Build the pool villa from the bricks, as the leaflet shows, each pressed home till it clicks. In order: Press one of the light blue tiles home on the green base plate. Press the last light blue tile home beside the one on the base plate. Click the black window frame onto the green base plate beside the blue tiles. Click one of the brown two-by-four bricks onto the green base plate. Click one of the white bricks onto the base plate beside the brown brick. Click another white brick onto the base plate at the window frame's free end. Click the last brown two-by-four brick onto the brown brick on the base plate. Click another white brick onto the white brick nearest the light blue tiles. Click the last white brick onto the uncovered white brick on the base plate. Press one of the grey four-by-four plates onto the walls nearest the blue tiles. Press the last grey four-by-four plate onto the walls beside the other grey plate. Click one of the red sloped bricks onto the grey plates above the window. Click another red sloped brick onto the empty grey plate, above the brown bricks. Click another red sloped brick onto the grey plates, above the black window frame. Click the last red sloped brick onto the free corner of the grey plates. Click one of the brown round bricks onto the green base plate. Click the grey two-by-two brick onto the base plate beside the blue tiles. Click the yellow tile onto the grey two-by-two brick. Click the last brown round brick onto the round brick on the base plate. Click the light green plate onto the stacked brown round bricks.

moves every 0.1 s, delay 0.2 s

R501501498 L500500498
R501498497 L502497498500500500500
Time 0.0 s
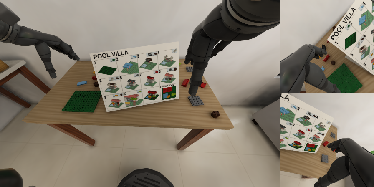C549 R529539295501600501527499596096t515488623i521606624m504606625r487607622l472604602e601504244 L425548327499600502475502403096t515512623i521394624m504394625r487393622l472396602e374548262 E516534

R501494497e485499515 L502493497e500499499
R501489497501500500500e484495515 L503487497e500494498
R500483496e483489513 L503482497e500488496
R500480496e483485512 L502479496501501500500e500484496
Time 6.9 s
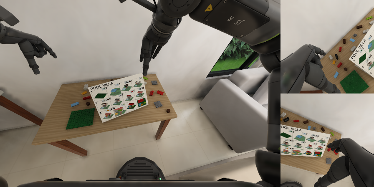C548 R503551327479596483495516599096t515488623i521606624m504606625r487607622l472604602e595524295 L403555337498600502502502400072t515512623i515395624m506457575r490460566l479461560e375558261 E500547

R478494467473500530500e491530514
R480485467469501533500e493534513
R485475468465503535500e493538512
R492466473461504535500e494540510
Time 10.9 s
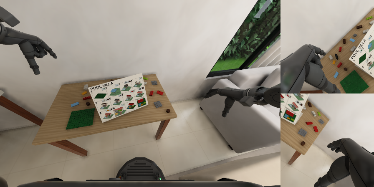C548 R597600318500600501475500597096t515488623i521606624m504606625r487607622l472604602e634592227 L402555338498600502502502400072t515512623i515395624m506457575r490460566l479461560e375558261 E500547

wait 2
R502500497
R502502496
R501503496
R501502497
hold
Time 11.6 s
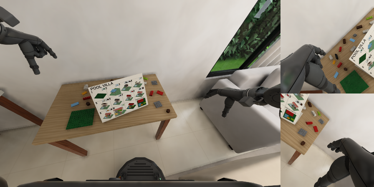C548 R597600317500600501475499597096t515488623i521606624m504606625r487607622l472604602e634592227 L402555337498600502502502400072t515512623i515395624m506457575r490460566l479461560e375558261 E500547

hold
R502500497
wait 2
R501501497500499501500 B501501500
B507504499
R501502498 B517510498
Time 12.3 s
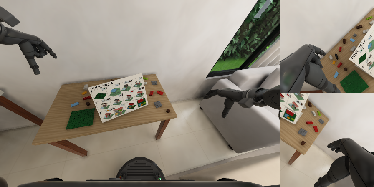C548 R597601317500600501475499597096t515488623i521606624m504606625r487607622l472604602e634592226 L402555338498600502502502400072t515512623i515395624m506457575r490460566l479461560e375558261 E500547

B528516497
R497504502499499500500 B537522496
L499503504 B545527494
R501502498 B551530493
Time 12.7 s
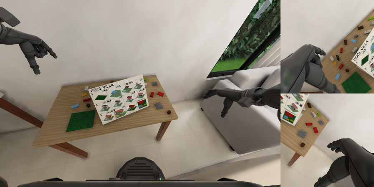C548 R596601318500600501474499597096t515488623i521606624m504606625r487607622l472604602e633592230 L402554339498600503501503400072t515512623i515395624m506457575r490460566l479461560e373558264 E500547

B554532493
B556533493
B556532494
B553530495
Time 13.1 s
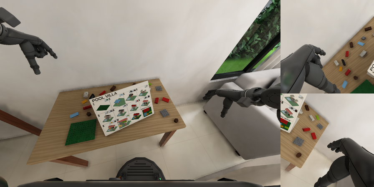C548 R597601317500600500474500597096t515488623i521606624m504606625r487607622l472604602e634592227 L402555338498600502501502400072t515512623i515395624m506457575r490460566l479461560e374558261 E500547

B549528495
R494500507499500499500 B543525494
R494499503 B535521495
R498499498e502495499 B524516496
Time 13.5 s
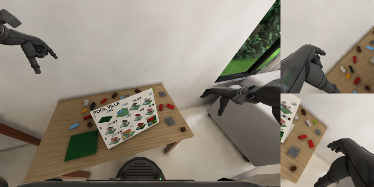C547 R592602322499600501474499597096t515488623i521606624m504606625r487607622l472604602e629588237 L398554342498600502501502400072t515512623i515395624m506457575r490460566l479461560e368559268 E500547

B513510498
hold
hold
hold
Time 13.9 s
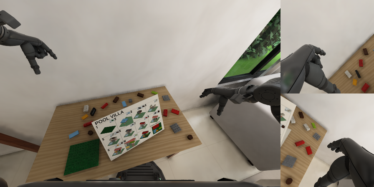C548 R592602321500600499474501597096t515488623i521606624m504606625r487607622l472604602e632587233 L398556342499600501501501400072t515512623i515394624m506457575r490460566l479461560e370559264 E500547

hold
hold
hold
hold
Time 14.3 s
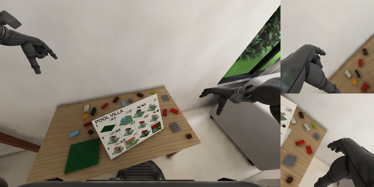C547 R591602322500600500474500597096t515488623i521606624m504606625r487607622l472604602e630586237 L397555343498600502501502400072t515512623i515395624m506457575r490460566l479461560e369559268 E500547

hold
R501499499
hold
hold
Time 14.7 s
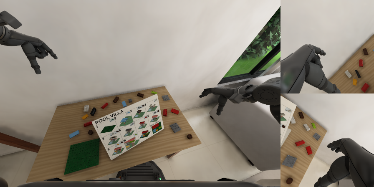C547 R592602322500600500474500597096t515488623i521606624m504606625r487607622l472604602e631586236 L397555343499600502501502400072t515512623i515394624m506457575r490460566l479461560e369559267 E500547

hold
hold
L500501499i500502501
L498512497500498500500t500494502i500512502
L495525493500496500500t500489501i500517499
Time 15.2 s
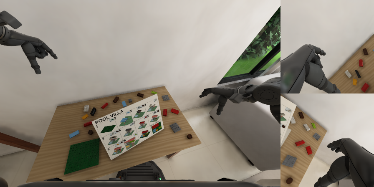C547 R592602322500600500474500596096t515488623i521606624m504606625r487607622l472604602e631586236 L397555343498600502501502400072t515512623i515395624m506457575r490460566l479461560e369559267 E500547

L492539489500495500500t500489501i500514497
L490549486500493499500t500489500i500510490
L490554484500492499500t500491496i501510484
L490554484500492500500t500489489i501511486
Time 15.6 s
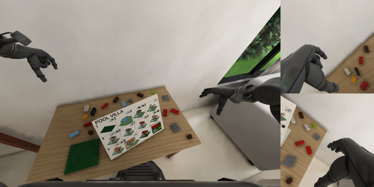C547 R592602322500600500474500596096t515488623i521606624m504606625r487607622l472604602e631586236 L395568339498600502507502400052t515501625i515412623m506457575r490460566l479461560e366561258 E500547

R500500500 L490554485500493500500t500488483i500503493
L490554485499492499500t500491486i500503498
L490554486499492499500t499497498i500503499l500499500
L490555486500492500500t500493502i502511497m500500497r500499498l500499498
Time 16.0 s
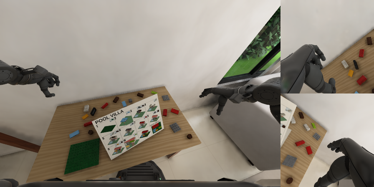C547 R591602322500600500474500596096t515488623i521606624m504606625r487607622l472604602e631586237 L390591333498600501519502402032t516486612i516423608m506457575r490460566l479461560e362555239 E500547

L490555485500492500500t501497498i500501500m500500499r499500500l500499500
L490554485500492500500t501494496i501504499m500500499r500500499l500500499
L490554485500493500500t500504497i499495501m500500501r500500501l500500501
L490553486500493500500t500503499i500497501m500500501
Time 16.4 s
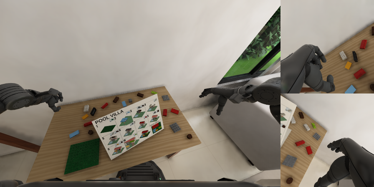C547 R591602322500600500474500596096t515488623i521606624m504606625r487607622l472604602e631586237 L386614326499600501530501405023t516480609i517429607m506457573r490460565l479460559e362548233 E500547

L490554486500492500500t500502499i499496501
L490555486500492500500
L490554486500492500500
L490553486500492500500
